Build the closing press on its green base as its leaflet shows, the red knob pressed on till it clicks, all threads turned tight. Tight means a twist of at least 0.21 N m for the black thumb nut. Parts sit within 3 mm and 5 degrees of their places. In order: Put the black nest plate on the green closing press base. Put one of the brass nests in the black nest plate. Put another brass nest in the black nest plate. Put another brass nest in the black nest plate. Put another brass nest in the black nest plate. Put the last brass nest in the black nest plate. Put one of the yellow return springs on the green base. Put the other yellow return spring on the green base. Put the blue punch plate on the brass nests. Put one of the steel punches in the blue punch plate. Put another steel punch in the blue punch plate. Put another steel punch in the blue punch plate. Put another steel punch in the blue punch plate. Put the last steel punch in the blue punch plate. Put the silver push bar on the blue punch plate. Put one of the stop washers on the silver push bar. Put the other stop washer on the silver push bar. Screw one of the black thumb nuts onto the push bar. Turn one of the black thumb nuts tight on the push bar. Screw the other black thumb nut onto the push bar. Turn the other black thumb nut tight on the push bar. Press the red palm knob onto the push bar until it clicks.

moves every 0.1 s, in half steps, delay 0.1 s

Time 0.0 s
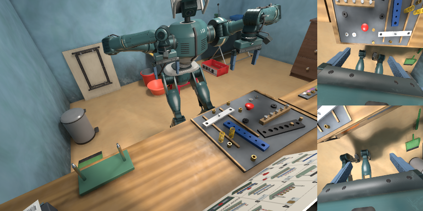C537 R498602446500600501404500473110e427558467 L592595436499600500404499473110e643552491

hold
R500494500 L500494500
R500482500e500482500 L500482500e500482500
R500464500e500464500 L500464500e500464500
R500452500e500454500 L500452500e500454500
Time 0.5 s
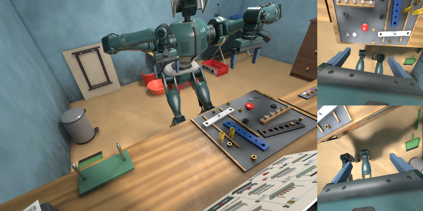C537 R498597446500600501404500473110e427554467 L592589436499600499404499473110e643548491

R500448500e500454500 L500448500e498454499
R500450500e500454500 L500450500e498454499
R500454500e500456500 L500454500e500454500
R500464500e500458500 L500464500e502458501
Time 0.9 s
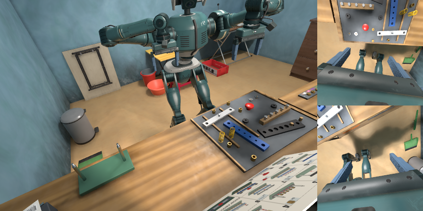C537 R498588446500600501404500473110e427545467 L592580436499600500404499473110e642538491

R500480500e498470499 L500480500e503470499
hold
hold
hold
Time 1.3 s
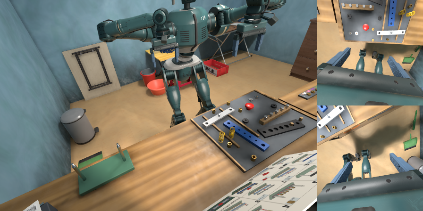C537 R498585446500600501404500473110e427541467 L592578436499600500404499473110e643535491

hold
hold
B501499499
B503496497
B505493495
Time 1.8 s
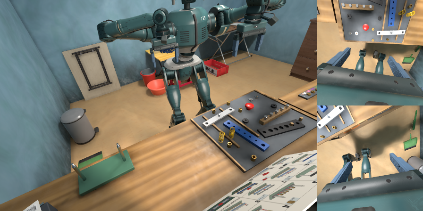C537 R497585446500600501404500473110e426541467 L591578436499600500404499473110e642535490

B508489492
B511485489
B513481486
B515478483
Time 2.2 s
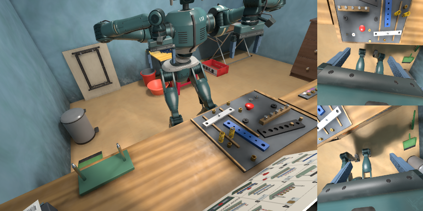C537 R491585442500600501403500476110e419541465 L584578429499600500403499476110e636535481

B518475481
B520473479
B521470477
B523467475
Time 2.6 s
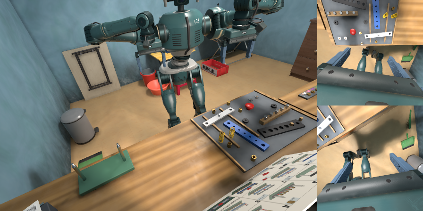C537 R475585433500600501402500482110e406541461 L567578415499600500402499483110e623535464

B525465473
B526463472
B526462471
B527461470
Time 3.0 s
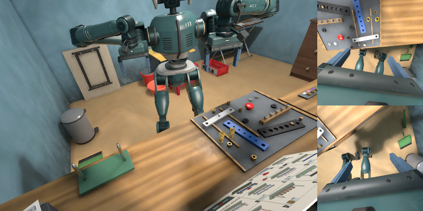C537 R456585425500600501401500489110e387541458 L547578400499600500401499490110e604535442

B528460470
B528459469
B528460469
B528460470
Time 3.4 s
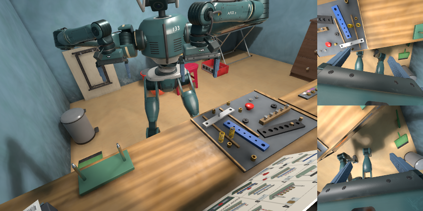C537 R432585417500600501400500498110e367541456 L521578384499600500400499499110e581535421

B528460470
B527461471
B526464472
B524466474
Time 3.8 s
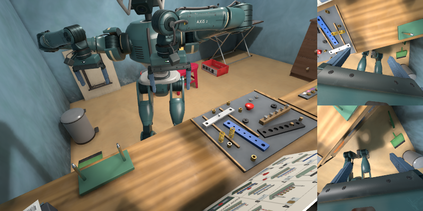C537 R406585411500600501400500508110e347541455 L490578369500600500400500508110e558535402

B523466474
B522469476
B520472478
B518475481
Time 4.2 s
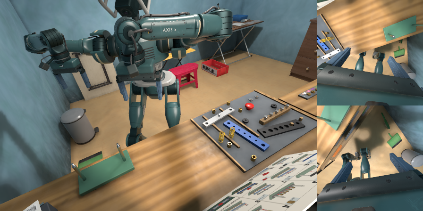C537 R388585408500600501401500515110e331541456 L470578361500600500401500515110e537535388

B516478483
B514481485
B511484488
B509488491
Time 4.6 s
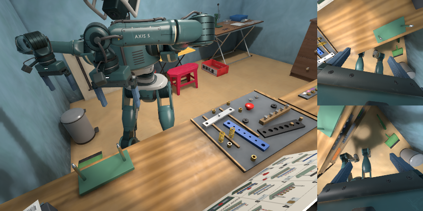C537 R374585407500600501402500520110e321541458 L453578355499600500402499520110e524535380

B506492494
B503495497
hold
hold
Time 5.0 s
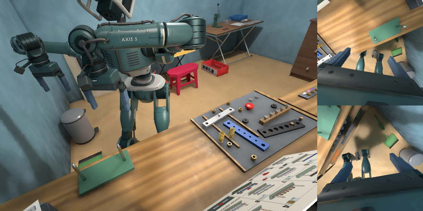C537 R370585407500600501402500521110e318541458 L449578354499600500402499521110e520535378

hold
hold
hold
L518506503500504500460
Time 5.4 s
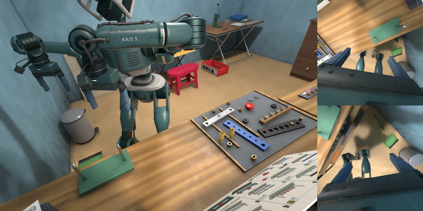C537 R371585407500600501402500521110e318541458 L449578354499600500402499521110e520535378

L541514506500508500460
L567522511500510500460
L583526515500514500463
L596532518502516501500
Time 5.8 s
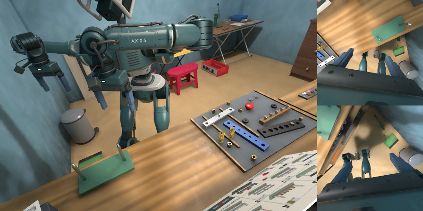C537 R370585407500600501402500521110e318541458 L459581356499600500404499527085e532539381

L601534518502518501500e590524540
L603534517501518498500
L602532516501518498500
L603534519501518498500
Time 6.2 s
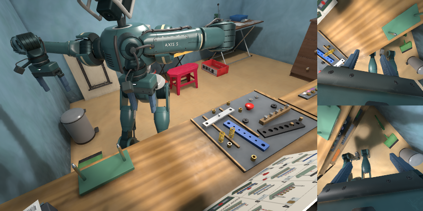C537 R371585407500600501402500521110e318541458 L481588359499600500408499539062e552545391

L603534517500518500500
L603534517500518500500
L601534518503518499500
L603534519503518499500
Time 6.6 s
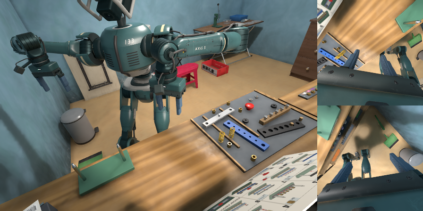C537 R371585407500600501402500521110e318541458 L505596363499600500415499553062e567553406

L603534517501516498500
L605534518500518500500
L603534519500518500500
L601534518500518500500
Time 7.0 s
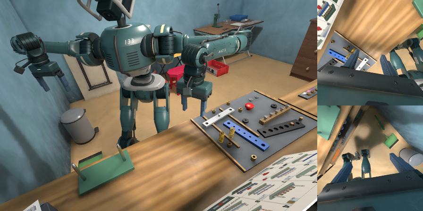C537 R371585407500600501402500521110e318541458 L525603367499600500422499562062e577559424

L603534517501518498500
L603534517501518498500
L603534517500518500500e509520567
L601534518500518500500
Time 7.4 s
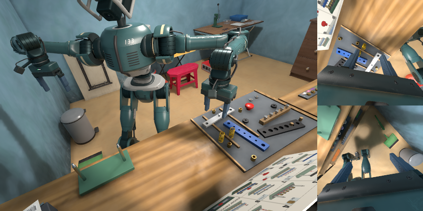C537 R371585407500600501402500521110e318541458 L547610370499600500431499572062e580563439

L601534518498518499500
L603534519501518498500
L605534518501518498500e500510537
L603534517500518500500
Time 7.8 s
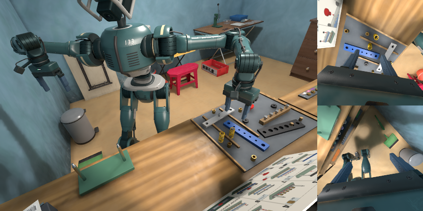C537 R371585407500600501402500521110e318541458 L569617374499600501441499580062e581565449

L603534517498518499500
L601534518499518497500
L602534516501518498500
L603534517500518500500
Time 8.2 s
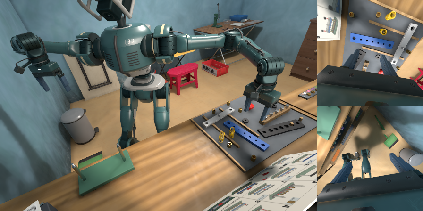C537 R370585407500600501402500521110e318541458 L594626378500600500453499588062e581565452

L602534516500518500500e500504485
L602536516498520499500e500504480
L598540515498520499500e499500467
L587548515501520498500e499498456
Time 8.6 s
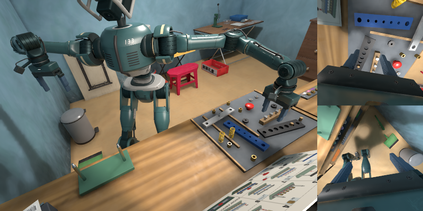C537 R371585407500600501402500521110e318541458 L615634382499600500466499594062e581566448

L572552508499518497500
L553554507499516497500
L534548501498512499500
L517540501500508500500
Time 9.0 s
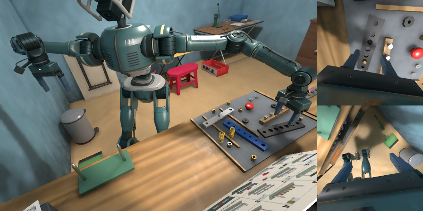C537 R371585407500600501402500521110e318541458 L626644384499600500476500597062e580565437

L507530499
L503516499
L500506500499500497500
L500500500
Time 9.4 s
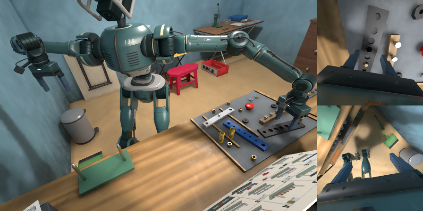C537 R371585407500600501402500521110e318541458 L628649384500600500479500598062e579565433

L501498498500500500500
hold
hold
hold
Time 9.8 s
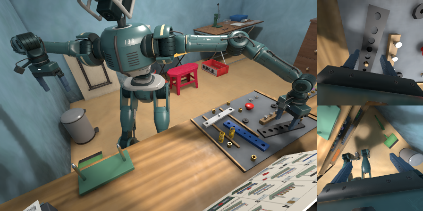C537 R370585407500600501402500521110e318541458 L628649384500600500479500598062e579565433

L502514496499500502500
L504528491
L504532491498500499500
L503526497
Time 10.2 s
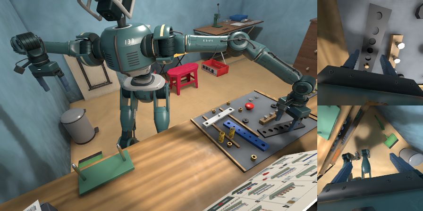C537 R371585407500600501402500521110e318541458 L628653383499600500479500598062e577565426

L502516501
hold
hold
L500498500500502500479
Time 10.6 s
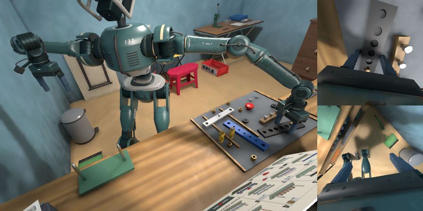C537 R371585407500600501402500521110e318541458 L628656383499600499478501598062e577566424

hold
L500500500500500500500
hold
hold
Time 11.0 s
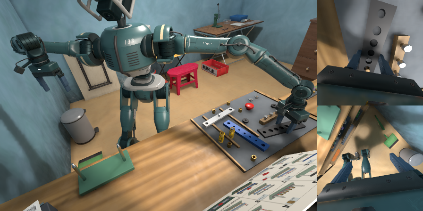C537 R370585407500600501402500521110e318541458 L629656383499600499479501598050e577566425

hold
L498490499
L498480499
L500474500499500502500
L500472500
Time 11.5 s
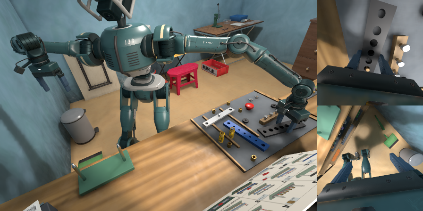C537 R371585407500600501402500521110e318541458 L628653383499600499479501598050e578565428

L498468499
L490462498500500500500
Re499500502 L470452498500498500500e512496559
L448442494500496500500e512498570
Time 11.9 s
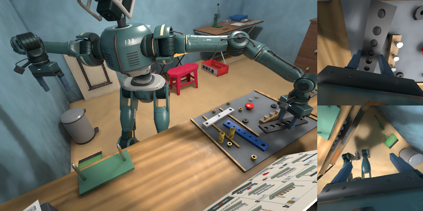C537 R371585407500600501402500521110e318541458 L627646382499600499479501598050e580564437

L425444493500496500500
L406458487500496500500
L397474487502496501500
L391484485501496503500
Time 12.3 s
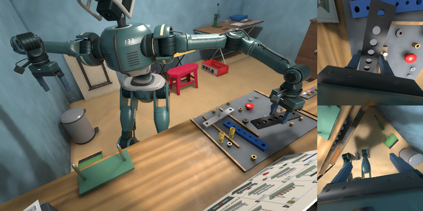C537 R371585407500600501402500521110e318541458 L608635380500600499475501597050e581564449

L389488486499496502500
L389488486499496502500
L387488485e499506502
L389490486501498503500
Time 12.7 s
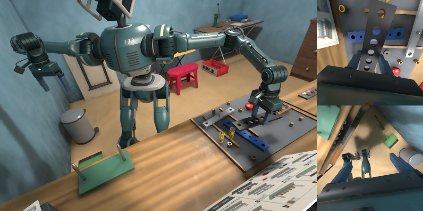C537 R371585407500600501402500521110e318541458 L587632378500600499473501596050e581564452

L391490487501496503500
L391488487
L389488486502498501500
L389488486500496500500
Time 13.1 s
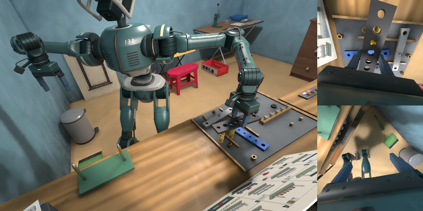C537 R371585407500600501402500521110e318541458 L564630375500600499471501596050e581563447

L391488487
L391486487499496502500
L391486485
L391488485502496501500
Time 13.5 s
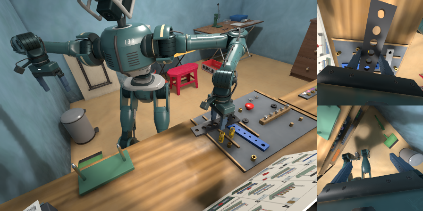C537 R371585407500600501402500521110e318541458 L538627372500600499468501595050e579562435

L391488487
L392488488500496500500
Re499500502 L392486488e463488413
L391486485499496502500e453484409
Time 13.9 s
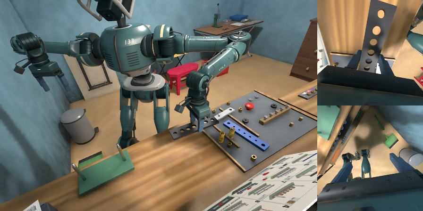C537 R371585407500600501402500521110e318541458 L517625369500600500466500594050e573561416

L391486485e443484409
L392488488500496500500
L393488486
L393488486500498500500
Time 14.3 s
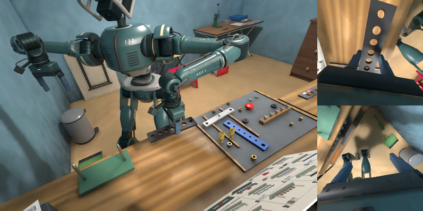C537 R371585407500600501402500521110e318541458 L492622366500600500463500593050e560558396

L391486487499496502500
L392486488e414490436
Re500502500 L391486487499496502500e405486441
L391488485e398488449
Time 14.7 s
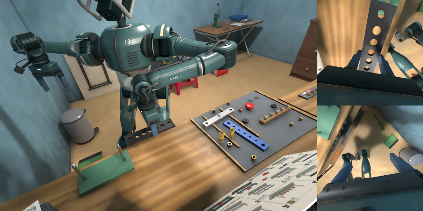C537 R371585407500600501402500521110e318540458 L471619364500600500461500592050e541556382

L391488485498498499500
L391484485498496499500
L392486488
L392490488499496502500
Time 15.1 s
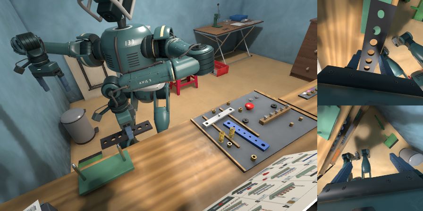C537 R371585407500600501402500521110e318542458 L445616361501600500458500591050e519555374

L398494486e401494489
L408498488499496502500
L426506491
L442518493
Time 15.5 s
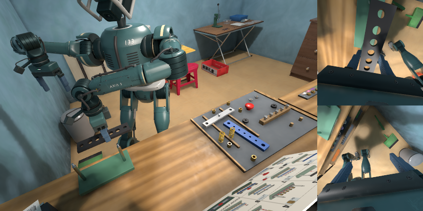C537 R370585407500600501402500521110e318541458 L427616359500600500456500590050e499555372

L466524494
L484524496
L496514498
L500504500500498500500
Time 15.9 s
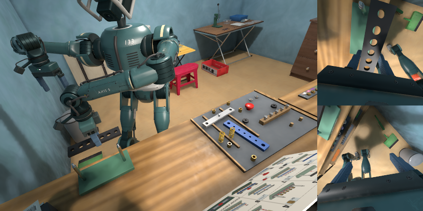C537 R370585407500600501402500521110e318541458 L420620358500600500456500590050e494558373

L500500500
hold
hold
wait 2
L505500483
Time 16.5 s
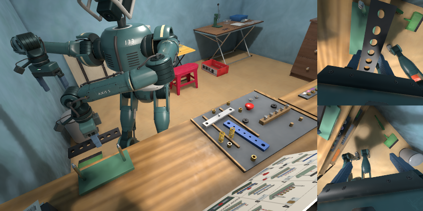C537 R370585407500600501402500521110e318541458 L420621358500600500455500589050e494558373

L509502463
L510504454
L509504458
L507506468
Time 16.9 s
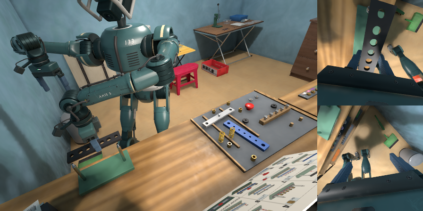C537 R370585407500600501402500521110e318541458 L422621349500600501455499589050e493560373

L505510478
L503512488
L500512494
L501514498
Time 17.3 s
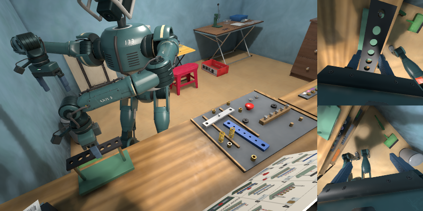C537 R370585407500600501402500521110e318541458 L423624346500600500455500589050e493561373

L500514500
hold
L500502500
hold
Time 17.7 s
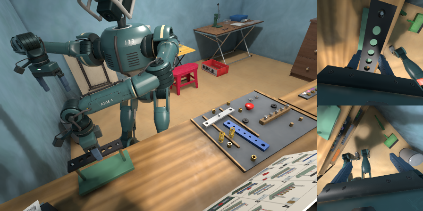C537 R370585407500600501402500521110e318541458 L423626346500600500455500589050e493562373

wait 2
L500502500
L500506500500502500500
L500508500
L500508500
L500510500e500498500
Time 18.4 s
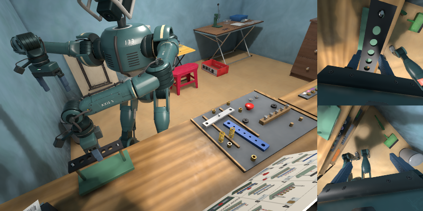C537 R370585407500600501402500521110e318541458 L423627346500600500456500590050e493563373

L500510500
L500506500
hold
hold
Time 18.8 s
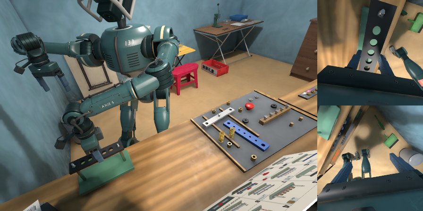C537 R370585407500600501402500521110e318542458 L423629346500600500456500590050e493563373

hold
L500518500
L500538500
L500552500
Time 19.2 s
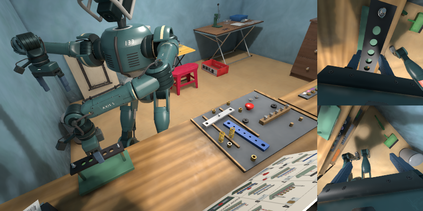C537 R371585407500600501402500521110e318542458 L423633346500600501456500590050e492565373

L500556500
L500558500
L500558500
L500550500
